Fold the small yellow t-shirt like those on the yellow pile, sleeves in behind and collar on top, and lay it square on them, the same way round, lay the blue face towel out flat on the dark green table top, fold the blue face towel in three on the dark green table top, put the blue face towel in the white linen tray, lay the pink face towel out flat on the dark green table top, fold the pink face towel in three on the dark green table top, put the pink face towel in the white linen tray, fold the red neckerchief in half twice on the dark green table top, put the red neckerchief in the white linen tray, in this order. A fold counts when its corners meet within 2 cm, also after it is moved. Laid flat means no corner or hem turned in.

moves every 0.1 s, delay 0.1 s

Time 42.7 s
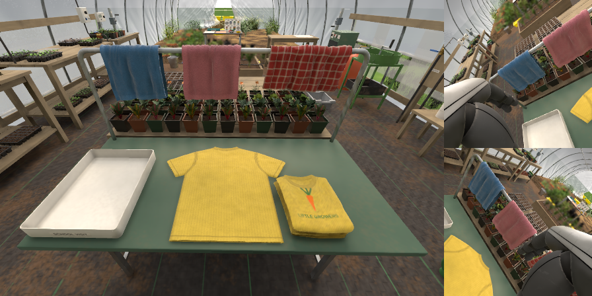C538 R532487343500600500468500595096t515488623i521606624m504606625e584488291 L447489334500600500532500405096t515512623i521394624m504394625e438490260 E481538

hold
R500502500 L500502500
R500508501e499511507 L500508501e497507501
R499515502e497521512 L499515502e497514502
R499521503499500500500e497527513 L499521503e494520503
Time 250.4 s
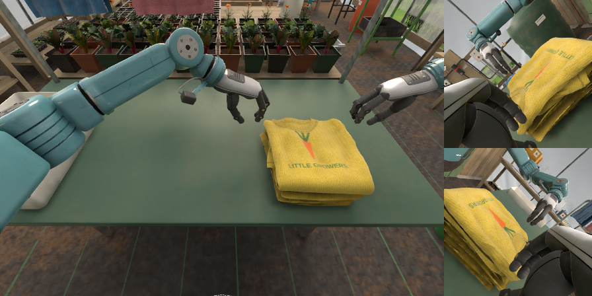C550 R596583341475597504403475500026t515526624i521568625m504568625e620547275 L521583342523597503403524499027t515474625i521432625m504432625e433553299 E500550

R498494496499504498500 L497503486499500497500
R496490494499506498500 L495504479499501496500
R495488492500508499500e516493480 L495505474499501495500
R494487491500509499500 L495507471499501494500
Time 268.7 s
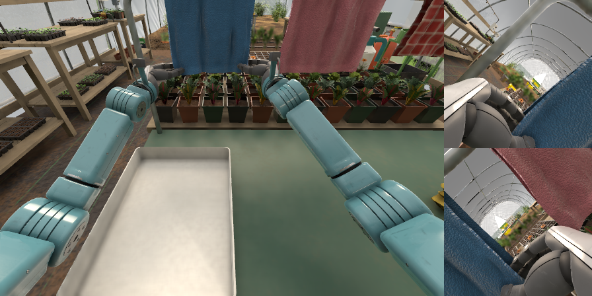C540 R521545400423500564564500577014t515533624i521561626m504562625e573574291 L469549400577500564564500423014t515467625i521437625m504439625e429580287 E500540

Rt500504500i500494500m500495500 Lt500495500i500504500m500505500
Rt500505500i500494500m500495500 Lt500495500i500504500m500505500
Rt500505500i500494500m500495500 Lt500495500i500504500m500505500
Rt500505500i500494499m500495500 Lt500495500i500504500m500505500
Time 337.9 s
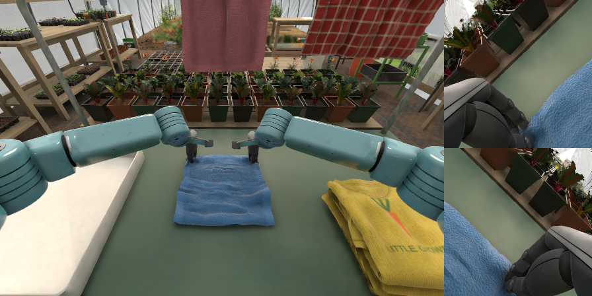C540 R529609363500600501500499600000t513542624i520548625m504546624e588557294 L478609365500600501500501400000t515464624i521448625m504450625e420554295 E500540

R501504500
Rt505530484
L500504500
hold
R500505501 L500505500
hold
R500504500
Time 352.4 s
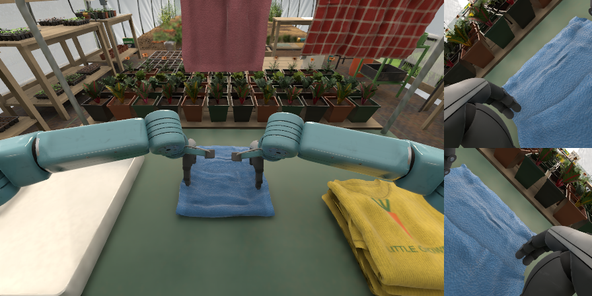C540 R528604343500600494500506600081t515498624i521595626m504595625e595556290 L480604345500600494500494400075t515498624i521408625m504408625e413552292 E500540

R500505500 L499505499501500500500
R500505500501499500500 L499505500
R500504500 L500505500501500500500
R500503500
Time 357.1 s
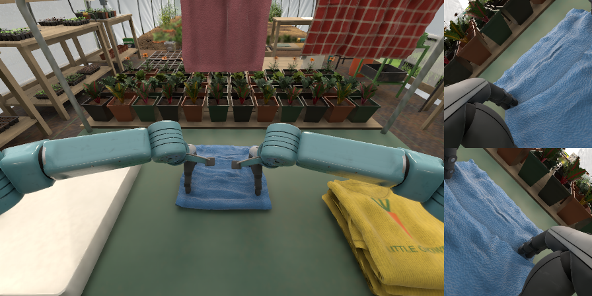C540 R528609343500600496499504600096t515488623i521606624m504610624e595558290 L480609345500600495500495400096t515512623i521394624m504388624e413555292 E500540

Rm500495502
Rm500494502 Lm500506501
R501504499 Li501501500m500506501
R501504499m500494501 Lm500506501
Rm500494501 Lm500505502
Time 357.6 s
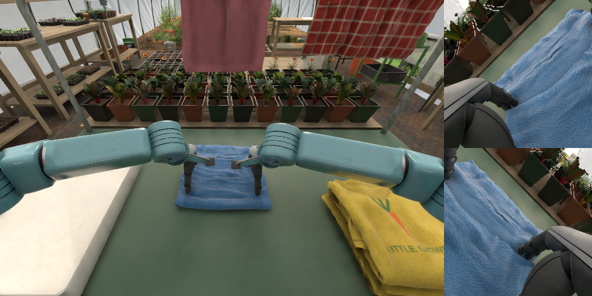C540 R528609343500600496499504600096t515488623i521606624m504608625e595559290 L480609345500600495500495400096t515512623i521395624m504393624e413555292 E500540

R501503499
hold
L500503499
Rm500495501 Li500502500
Rm500495502 Li499500500
Li499499500m500503501
Li500498500
Rm501496501 L500503499i500499500
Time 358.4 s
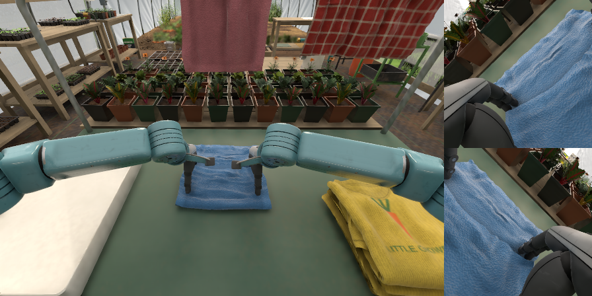C540 R528608343500600496499504600096t515488623i521606624m504606626e595558290 L480609345500600495500495400096t515512623i521395624m504394626e413555292 E500540

hold
hold
Lm500502500
hold
hold
R500503499m500497500
hold
hold
Lm499502501
hold
Rm500498501
R500504499
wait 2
R500503500 Lm500502500
hold
Rm500499500 Lm500501500
hold
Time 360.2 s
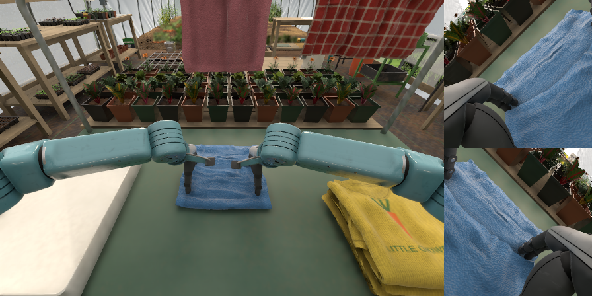C540 R528609343500600496500504600096t515488623i521606624m504606625e595558290 L480609345500600495500495400096t515512623i521394624m504394625e413555292 E500540

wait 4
Rm500500501 Lm500501501
R500504499
L500504499
R501503500
L500503500
Lm501501501
hold
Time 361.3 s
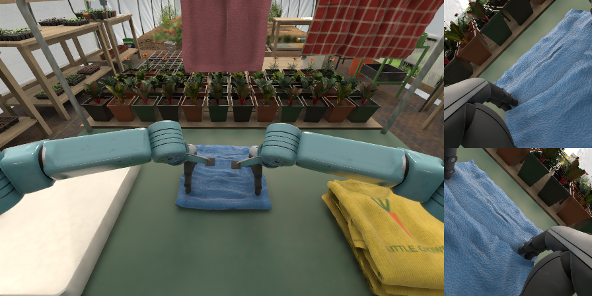C540 R528608343500600496499504600096t515488623i521606624m504606626e595559290 L480609345500600495500495400096t515512623i521394624m504394625e413555292 E500540

hold
Lm500501500
hold
hold
hold
L500503499
hold
Lm500501500
Rm501500500
hold
hold
Lm500501501
Rm500501500
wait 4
Li500500499
Li500501499
Li500501500
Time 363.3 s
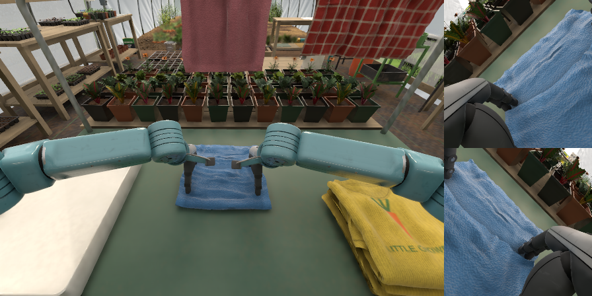C540 R528609343500600496500504600096t515488623i521606624m504606625e595559290 L480609345500600495500495400096t515512623i521394624m504394625e413555292 E500540

Li500500501
Li500499501
Lm501501500
hold
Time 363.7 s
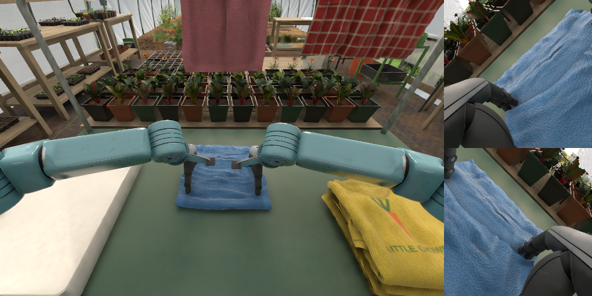C540 R528609343500600496500504600096t515488623i521606624m504606625e595559290 L480609345500600495500495400096t515512623i521394624m504394625e413555292 E500540

hold
hold
hold
Rm499500500 Lm500501501
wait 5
Rm500501501
Li500499500
R501502500 L500502500m500501500
R501501500 L500500500
R500498500 L500498500
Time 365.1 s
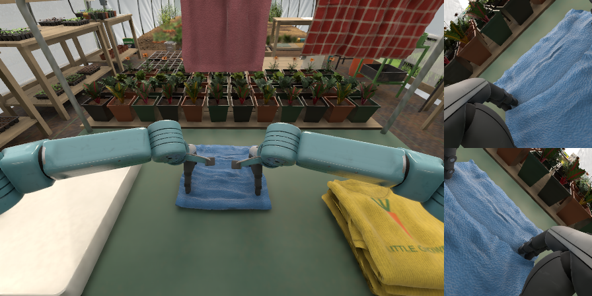C540 R528608343500600496499504600096t515488623i521606624m504607626e595558290 L480608345500600495500495400096t515512623i521394624m504394625e413555292 E500540

R500495500 L500495500
R500494500 L500493500
R500493500m500499500 L500493499
R500494500 L500495500m500499500
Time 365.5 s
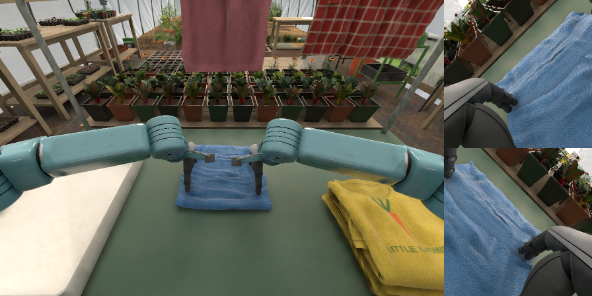C540 R528606342500600495500505600096t515488623i521606624m504607626e595558290 L480606345500600494500494400096t515512623i521394624m504394625e413554292 E500540

R500496501 L500496500
hold
hold
hold
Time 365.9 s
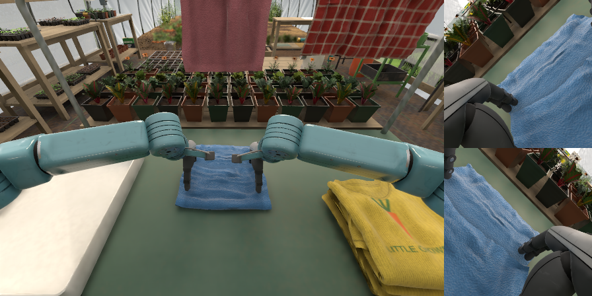C540 R528605343500600494500506600096t515488623i521606624m504606626e595557290 L480605345500600494500494400096t515512623i521394624m504394625e413553292 E500540

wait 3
R500499500t500510501i500496501m500496499 L500499501t500490502i500508502m500504500
R501498501t500515501i500491501m500490499 L500498502t500485502i500514502m500510500
R501496501501500500500t500517501i500488501m500489500 L500496502501500500500t500484501i500515501m500512500
R501496502t500515500i500488500m500487500 L500496502t500488500i500510500m500512500
R500496502501500500500t500514500i500488500m500487500 L500496502501500500500t500489500i500509500m500512500
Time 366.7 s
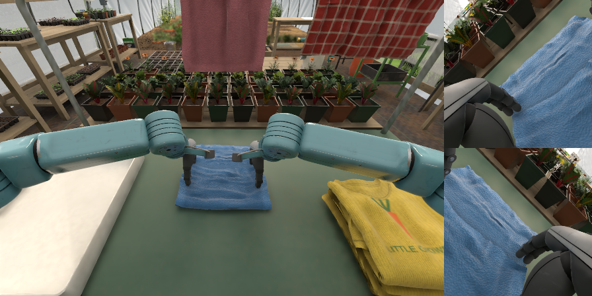C540 R528604343500600495500505600077t516504624i521595626m504596625e595556290 L480604345500600495500495400075t515497625i521409626m504404625e413552292 E500540

R500496503502500500500t500513500i500488500m500488500 L500496503501500500500t500487500i500510500m500512500
R500496503t500512500i500488500m500488500 L500496503502500500500t500486500i500510500m500512500
R500496503501500500500t500510500i500488500m500488500 L500496503t500489500i500510500m500512500
R500496503501500500500t500509500i500488500m500488500 L500497503501500499500t500491500i500512500m500512500
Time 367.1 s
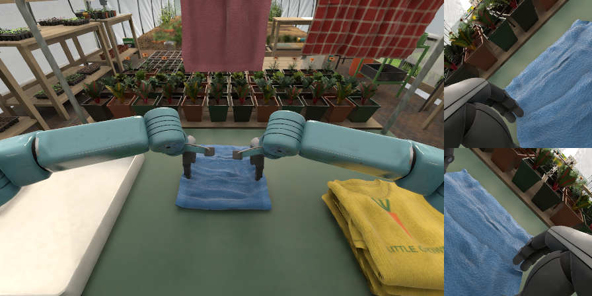C540 R528602344500600497500503600046t515519624i521580625m504581625e596556290 L480602347500600497500497400047t515482625i521420626m504419626e413552292 E500540

R500497504502500500500t500502500i500492500 L500497504502500499500t500497500i500508500m500512500
R501498504t500505499i500495499m500498499 L500498504502500500500t501494498i500506498m500503499
R501499504502500500500t500499500i500498500m500498500 L500499504502500500500t500500499i500504500m500502500
R500499505t500501500i500498500m500499500 L500500505502500500500t500498499i500504499m500502499
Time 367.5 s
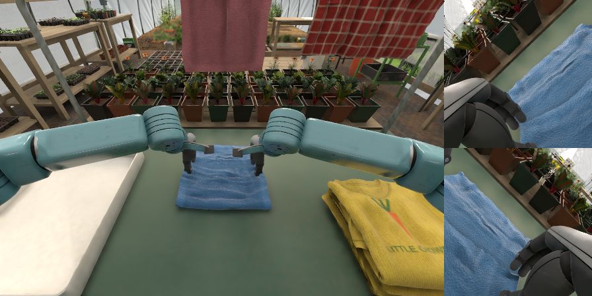C540 R528601346500600499500501600030t515525624i521569625m504572625e595555290 L480601348500600499500499400029t516475624i521431625m504430625e413552292 E500540

R500500505502500500500t501511497i500491498m500495499 L500500505502500500500t501489498i500509498m500506499
R500500505502500501500t500500501i500498500m500499500 L501500505502500500500t500501501i500501500m500502500
R501501505502500500500t500503500i500498500m500499500 L501500504502500500500t500501500i500500501
R501501505502500500500t500509498i500494499m500496499 L500501504t500494499i500503500m500503500
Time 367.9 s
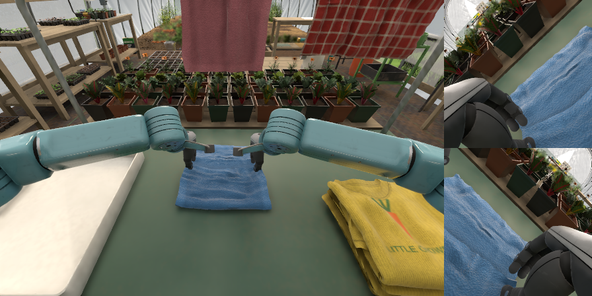C540 R528601348500600502500498600022t516529623i521565625m504569625e595556290 L480601351500600502500502400021t516471623i521436625m504433625e413552292 E500540

R500501505502500500500t499500500i500501500m500500501 L500501504502500500500t500501501i500498501m500500501
R500501505t499495501i500504501m500499501 L500501505i500497500m500499500
R500501504502500500500m500501501 L500501504502500500500
R500500504 L500501504i500498500
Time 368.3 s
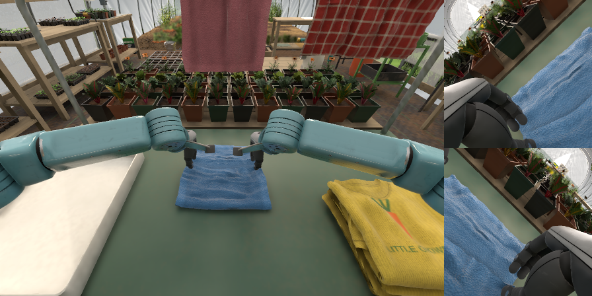C540 R529601351500600505500495600023t515529624i521566625m504568625e595556291 L480601353500600505500505400024t515472624i521434625m504433625e414552292 E500540

R500500504 L500500504501500500500
R500500504501500500500 L500500503501500500500
R500501503 L500500502
hold
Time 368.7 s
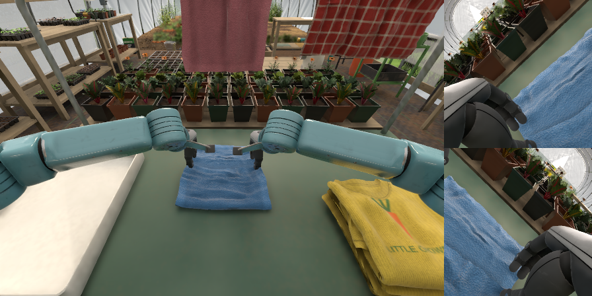C540 R529601352500600507500493600026t515526624i521567626m504568625e595556291 L480601354500600506500506400026t515473625i521433625m504432625e414553292 E500540

hold
hold
R500502499 L500502500500502500500
R499504498 L500505500500505501500
R499507497 L500508500500509501500
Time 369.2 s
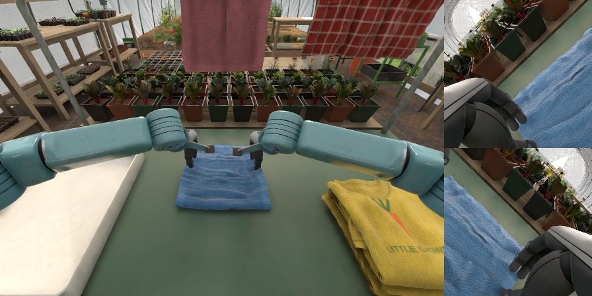C540 R529602352500600507500493600026t515526624i521567626m504568625e594557291 L480602354500600506498506400026t515473625i521433625m504432625e414553292 E500540

R499508496 L501508500500511501500e494500497
R499509496 L500508500500511501500e494499497
R499508496 L500507500500510500500e495501498
R499507497 L500507500500507500500
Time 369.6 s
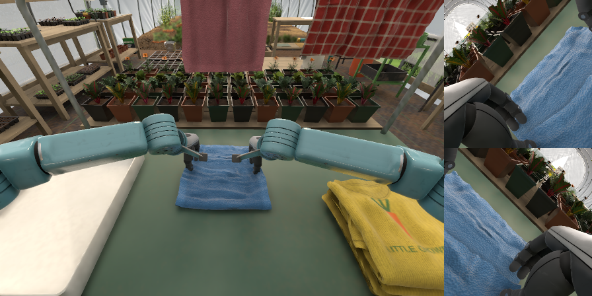C540 R528605351500600507500493600026t515526624i521567626m504568625e595558290 L480605354500600506483506402026t515473625i521433625m504432625e412553291 E500540

R500504498500501500500 L500505500500505500500
L501502500500503500500
R500500500
L500500500
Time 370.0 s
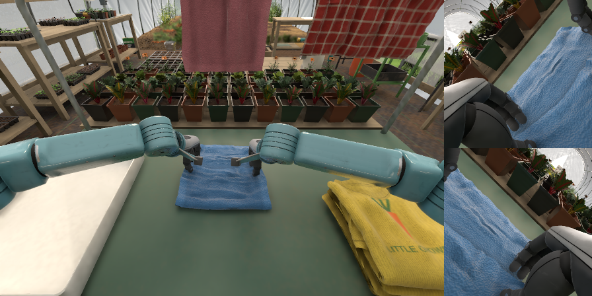C540 R528607350500600507500493600026t515526624i521567626m504568625e595559290 L480607354500600506476506403026t515473625i521433625m504432625e411554291 E500540

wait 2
L500500500
R500502500 L500502500
R500503500 L500504500
R500503500 L500504500
R500502500 L500504501
